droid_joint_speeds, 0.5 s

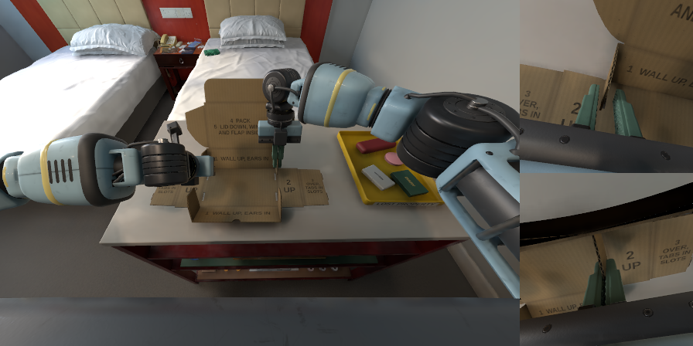R joints 119 9 -96 61 -74 96 -128, 553 -51 878, -30 0 -95, 0 -100 0, 2. L joints 109 44 -92 124 40 -82 85, 537 169 876, 63 2 -77, 2 -100 -1, 20. Torso joints 377. Base. Head 0 52. Camera 201 0 1273, 62 0 -78, 0 -100 0

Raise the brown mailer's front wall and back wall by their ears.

[0.15, 0.35, -0.21, 1.15, -0.78, -0.62, 0.86, 1.00, 0.23, 0.00, 0.29, -0.03, 1.18, -0.31, -0.20, 0.82, 0.000, 0.000, 0.000, 0.000, 0.00, 0.00]
